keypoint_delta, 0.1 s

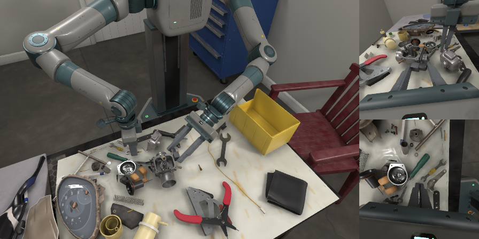R -176 797 559, 0 100 -1, -20 1 98, 5. L -10 765 526, -68 53 -51, -60 0 80, 54. Camera 815, 0 74 68, 100 -1 0

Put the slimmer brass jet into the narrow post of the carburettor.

R497454504508500496507501486 L500500500503499495496499505
